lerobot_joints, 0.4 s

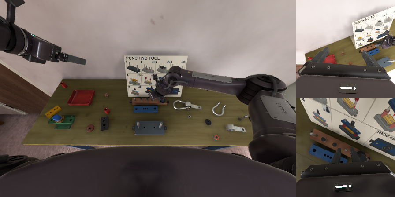R joints 75 33 -93 101 -61 -27 -60, 509 -42 78, 34 19 -92, 50 -87 0, 29. L joints 22 105 11 129 -66 15 -69, 465 300 425, 64 -21 -74, -43 -89 -13, 110. Torso joints 774. Base. Head 0 57. Camera 125 2 651, 54 0 -84, 0 -100 0
{"right_j1.pos": 75.3, "right_j2.pos": 33.0, "right_j3.pos": -93.1, "right_j4.pos": 100.9, "right_j5.pos": -60.7, "right_j6.pos": -27.2, "right_j7.pos": -59.9, "right_grip.pos": 27, "left_j1.pos": 22.5, "left_j2.pos": 105.4, "left_j3.pos": 11.3, "left_j4.pos": 129.0, "left_j5.pos": -66.1, "left_j6.pos": 14.7, "left_j7.pos": -68.8, "left_grip.pos": 100, "t1.pos": 773.9, "forward.pos": 0.0, "left.pos": 0.0, "turn_left.pos": 0.0, "pan.pos": 0.0, "tilt.pos": 57.0}

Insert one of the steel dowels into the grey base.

{"right_j1.pos": 72.8, "right_j2.pos": 32.1, "right_j3.pos": -95.0, "right_j4.pos": 98.2, "right_j5.pos": -56.7, "right_j6.pos": -28.6, "right_j7.pos": -63.0, "right_grip.pos": 27, "left_j1.pos": 22.5, "left_j2.pos": 105.3, "left_j3.pos": 11.2, "left_j4.pos": 129.0, "left_j5.pos": -66.1, "left_j6.pos": 14.7, "left_j7.pos": -68.8, "left_grip.pos": 100, "t1.pos": 774.0, "forward.pos": -0.1, "left.pos": 0.1, "turn_left.pos": 0.0, "pan.pos": 0.1, "tilt.pos": 56.9}
